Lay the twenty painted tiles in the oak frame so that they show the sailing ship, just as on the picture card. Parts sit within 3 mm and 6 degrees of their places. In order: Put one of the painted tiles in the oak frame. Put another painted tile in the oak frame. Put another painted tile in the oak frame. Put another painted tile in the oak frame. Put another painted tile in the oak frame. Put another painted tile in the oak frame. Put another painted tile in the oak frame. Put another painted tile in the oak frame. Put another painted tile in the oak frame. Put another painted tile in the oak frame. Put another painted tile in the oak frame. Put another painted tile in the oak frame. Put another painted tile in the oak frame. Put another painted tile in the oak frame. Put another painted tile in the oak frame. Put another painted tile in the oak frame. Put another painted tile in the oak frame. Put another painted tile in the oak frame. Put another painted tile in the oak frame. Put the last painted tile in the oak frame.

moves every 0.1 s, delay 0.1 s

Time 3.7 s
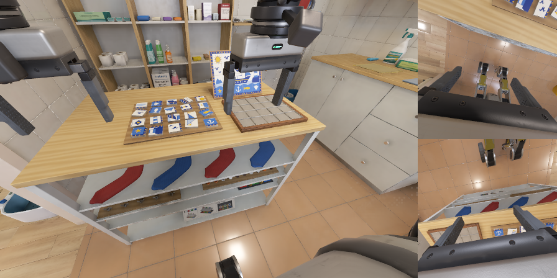C543 R524543318500600500405500470110e592501300 L440540298500600500595500530110e390498247 E483543

hold
B503500504
B510500516
B519501531
L498501501 B528501545
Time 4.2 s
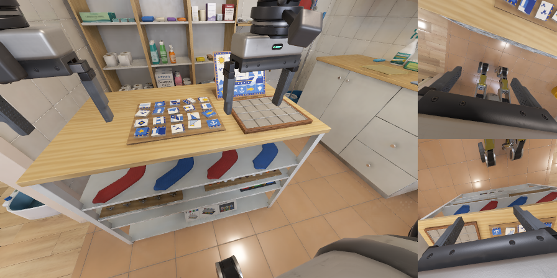C543 R524543318500600500405500470110e593501298 L440540298500600500595500530110e390498248 E483543

R498500501 B536502556
B541502564
B543502568
B543503569
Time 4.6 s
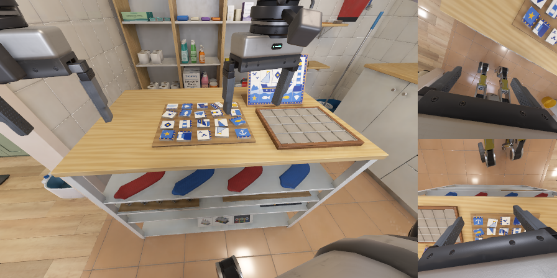C543 R523543318500600500405500470110e595501295 L440540298500600500595500530110e391498247 E483543

R499500500 B541503566
R499500500 B536502559
B530502549
B522501536
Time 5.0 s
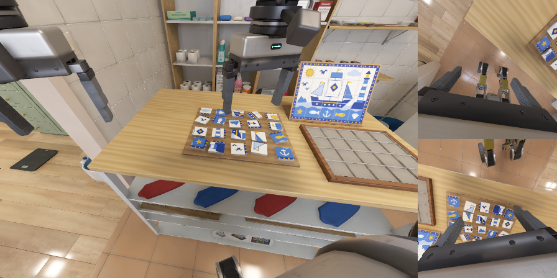C543 R523543318500600500405500470110e594500296 L440540298500600500595500530110e391498247 E483543

R501500499 B513500521
hold
L502499499
hold
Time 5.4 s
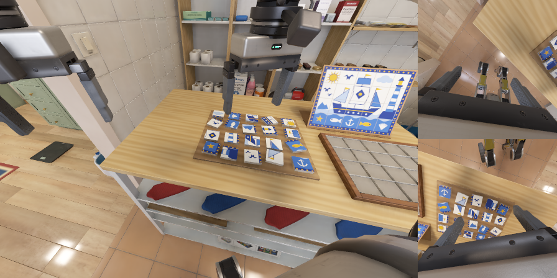C543 R524543318500600500405500470110e592501300 L440540298500600500595500530110e390498247 E483543

R500500500
hold
hold
hold
E488497
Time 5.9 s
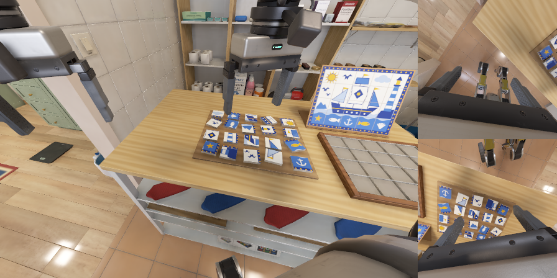C543 R524543318500600500405500470110e592501300 L440540298500600500595500530110e390498247 E483543

E462492
E429485
E403480
E394478
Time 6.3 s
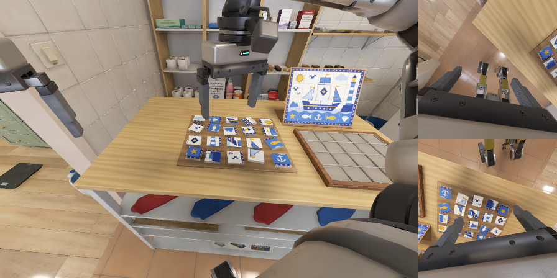C540 R506544320500600500412500453110e577502316 L428541285500600500588500548110e389499226 E472540

E406480
E435487
hold
hold
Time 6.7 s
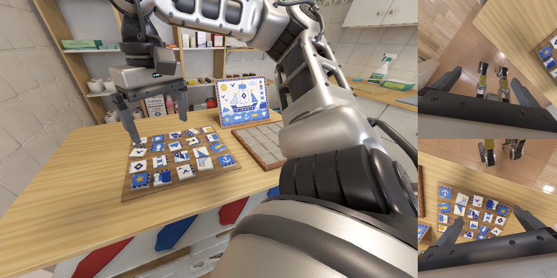C536 R472546316500600500436500423110e539503338 L412543254500600500564500577110e397500184 E450536

hold
hold
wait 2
R496504503500506500460
R491508507500513500460
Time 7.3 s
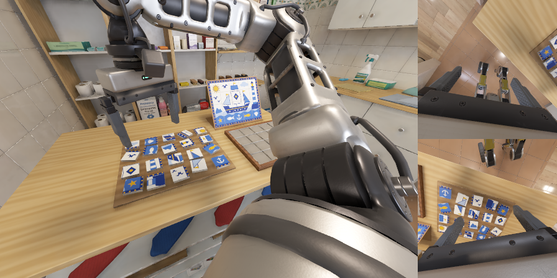C536 R469546315500600500438500421110e536503339 L411543251500600500562500579110e399501181 E448536

R486514511500521500460
R481519515500529500489
R475524520500538500500e483500500
R471527523500543500500e479499499
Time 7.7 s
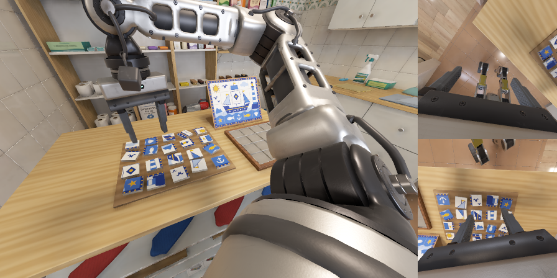C536 R463552320500600500417500445060e532504340 L411543251500600500562500579110e399501181 E448536

R470528524500545500500e476502499
R470529524501546501500e474505499
R470529523501546501500e473506498
R470529523500546501500e471507497
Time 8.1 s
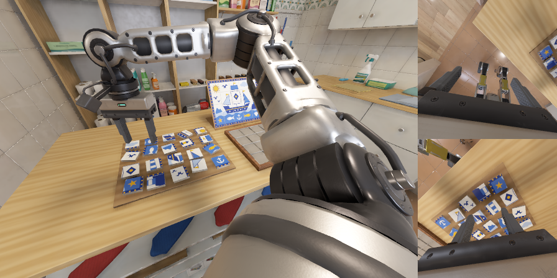C536 R450564330500600500400500510060e521505339 L411543251500600500562500579110e399500181 E448536

R469529524500546500500
R469529524500546500500
R469529524501545501500
R470528523501544501500
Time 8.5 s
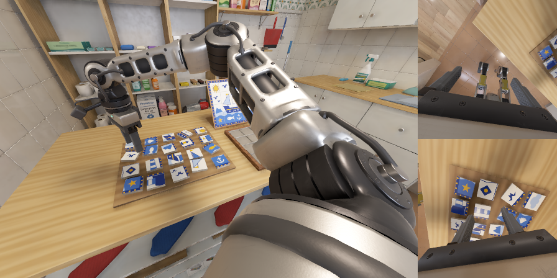C536 R437577341501600499431501572060e507510337 L411543251500600500562500579110e399500181 E448536

R474525520500540501500
R478521517500534500500
R483515513500525500500
R489509508501516501500
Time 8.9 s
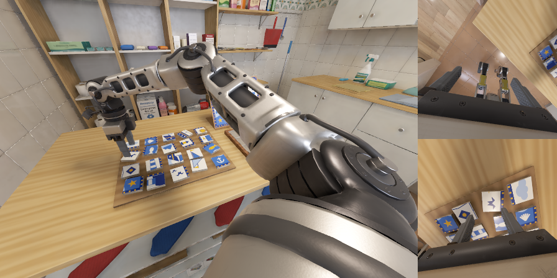C536 R425588350501600499485501599060e494518334 L411543251500600500562500579110e399500181 E448536

R495504504501508501500
hold
hold
hold
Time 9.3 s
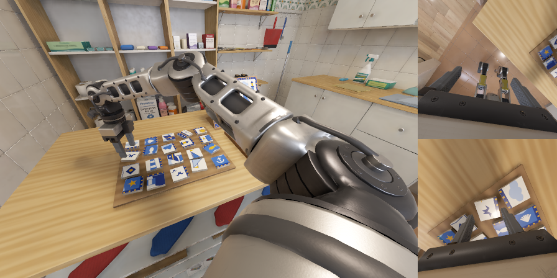C536 R422591352500600500500500600060e490521332 L411543251500600500562500579110e399500181 E448536

R500500500
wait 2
R500502501500498500500
R500505502500497500500
R500513501
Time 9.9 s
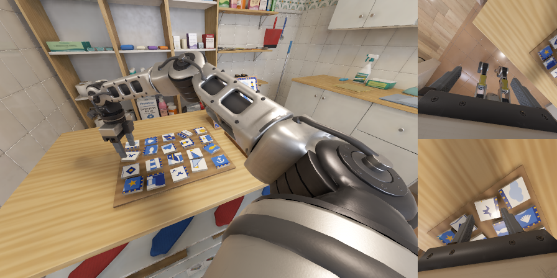C536 R422591352500600500498500600060e490521333 L411543251500600500562500579110e399500181 E448536

R500519500
R501517500
R500509501500500500485
R500504500
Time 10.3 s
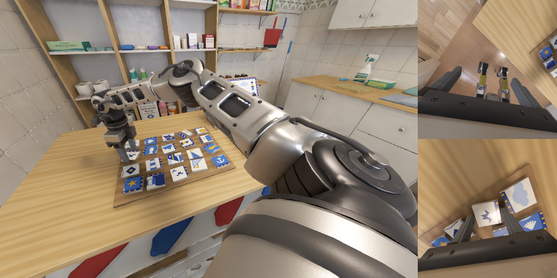C536 R422597352500600500497500600060e490525333 L411543251500600500562500579110e399500181 E448536

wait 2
R500501500
R500497500
R501491500
R508485502500499500500
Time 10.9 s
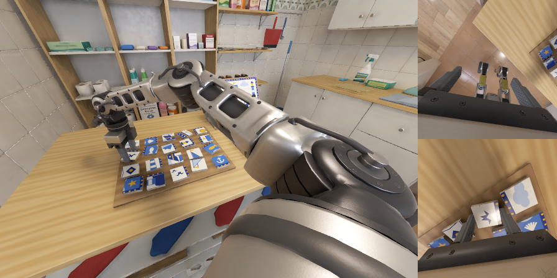C536 R422598352500600500497500600054e490525333 L411543251500600500562500579110e399500181 E448536

R517484506
R530484511500498500500
R541484515500496500500
R551488519499495500500e552494520
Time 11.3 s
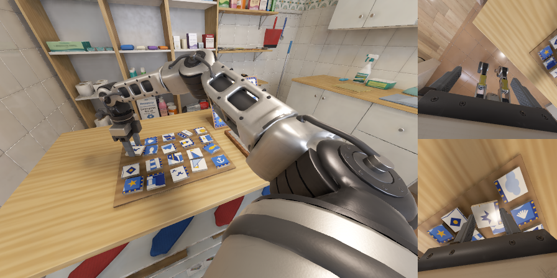C536 R430591355500600500495500600054e498519337 L411543251500600500562500579110e399500181 E448536

R559493521499496499500e559502519
R562497523500495499500
R562499523500495500500
R562500522500495500500e558511504
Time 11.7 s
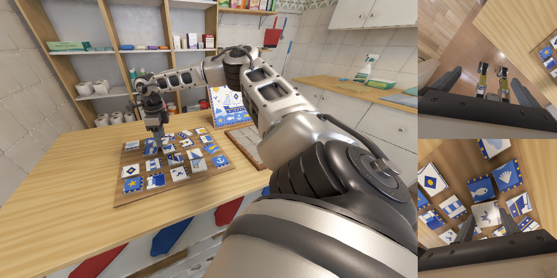C536 R455588364500600500487500599054e523519344 L411543251500600500562500579110e399501181 E448536

R562500522500495499500e555516500
R562500523500495499500
R562500523500495499500
R562500522500495499500
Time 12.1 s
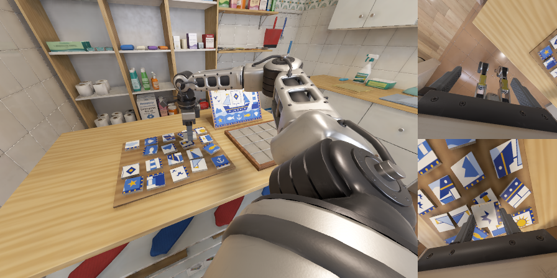C536 R483588374500600500480500598054e548525345 L411543251500600500562500579110e399501181 E448536

R562500522500495500500
R562500523500495500500
R562500523500495499500
R562501523500495499500
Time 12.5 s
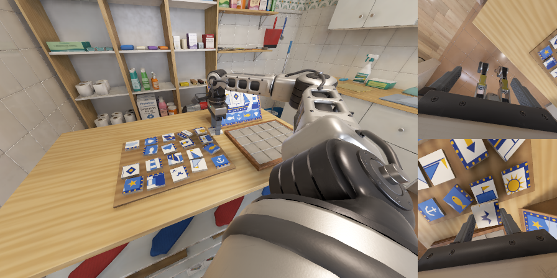C536 R510588384499600500472500596054e567533339 L411543251500600500562500579110e399500181 E448536

R560502522500495500500
R554506519500496500500
R545509517500496499500
R533509513
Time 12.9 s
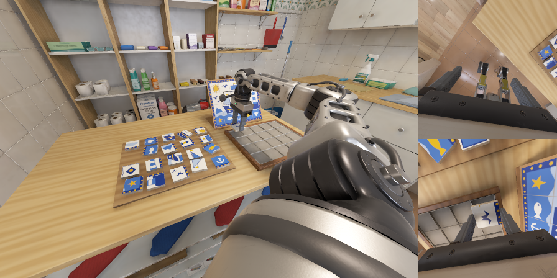C536 R537589394499600500465500594054e576539333 L411543251500600500562500579110e399501181 E448536

R521506508501498499500
R510502504501499500500
hold
hold
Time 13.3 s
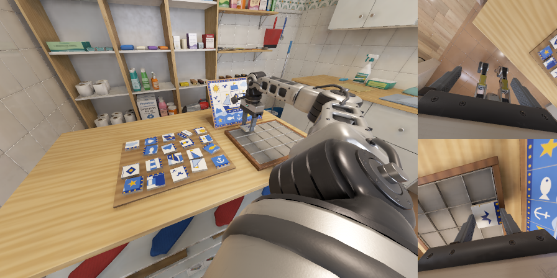C536 R547592398500600500462500593054e577540332 L411543251500600500562500579110e399500181 E448536

hold
hold
R500505500
R501509499500499500500
R501509499
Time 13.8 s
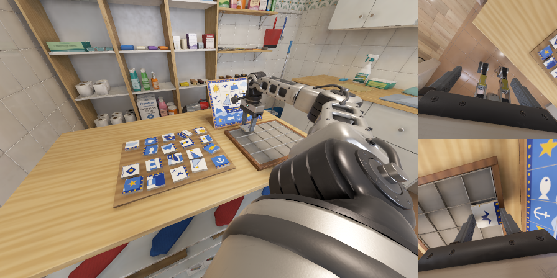C536 R547593398500600500462500593054e577540332 L411543251500600500562500579110e399500181 E448536

R500507500
R500505500
R500503500500500500512
hold
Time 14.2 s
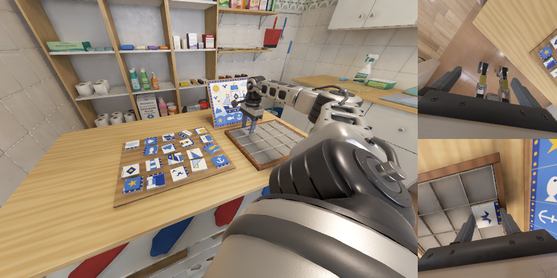C536 R547596397500600500462500592054e578540332 L411543251500600500562500579110e399500181 E448536

R500501500
hold
R500500500
R500495500
R499490499500501500500
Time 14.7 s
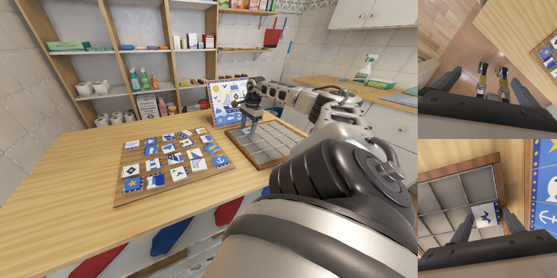C536 R547596398500600500462500592066e578540332 L411543251500600500562500579110e399500181 E448536

R493486497500503500500
R485485495500506500500
R473486492500511500500
R463489490500516500500
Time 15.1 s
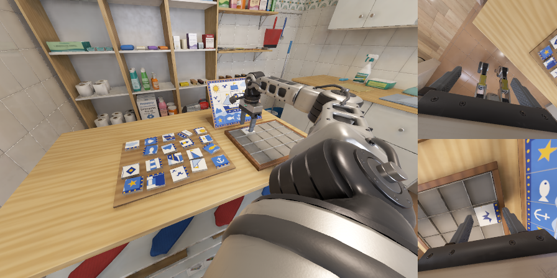C536 R544591396500600500466500594066e577539332 L411543251500600500562500579110e399500181 E448536

R454494488499520500500
R446498488499522500500
R443500489500524500500e473482515
R442500491500524500500e468479515
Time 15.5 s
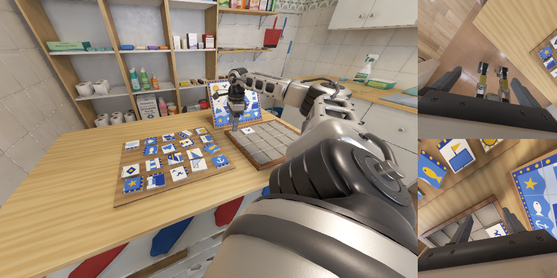C536 R524588391500600500494500600066e571536337 L411543251500600500562500579110e399500181 E448536

R442500494500524500500e462480515
R443500498500525500500e457484514
R442501500500525501500e453486512
R443502502500524501500
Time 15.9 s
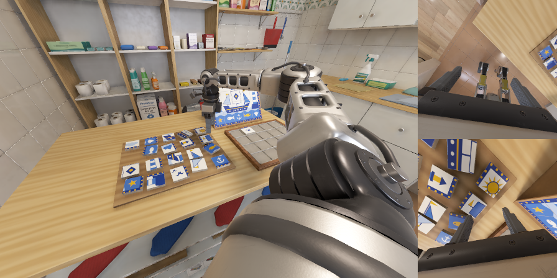C536 R498588389501600500531500595066e554527343 L411543251500600500562500579110e399500181 E448536

R449505503500521500500
R458508504501517500500
R470507504501512501500
R480505503500508501500
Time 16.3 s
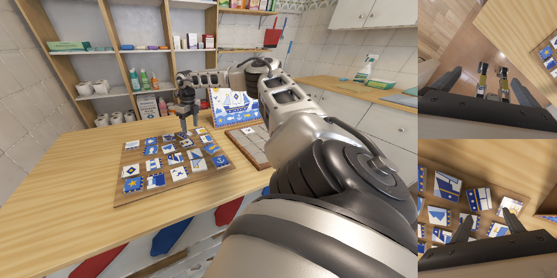C536 R476590390501600500560500580066e532525346 L411543251500600500562500579110e399500181 E448536

R490502501500504500500
hold
R501500500
hold
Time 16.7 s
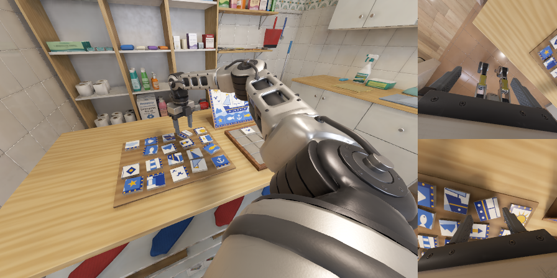C536 R470591390500600500566500575066e526526346 L411543251500600500562500579110e399500181 E448536

hold
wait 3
R501500500
hold
hold
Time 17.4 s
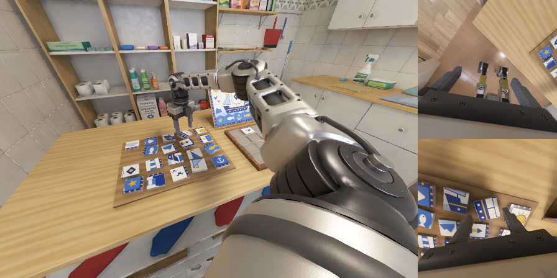C536 R471591390500600500565500576066e527526346 L411543251500600500562500579110e399501181 E448536

hold
R499511501500499500500
R499521502
R499518502500499500500
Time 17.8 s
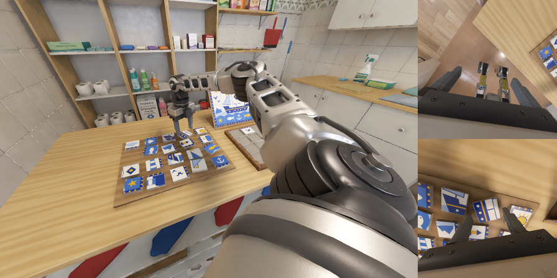C536 R471595391500600500565500576066e526526347 L411543251500600500562500579110e399500181 E448536

R500509501500499501479
R500503500
R501502500500500500500
hold
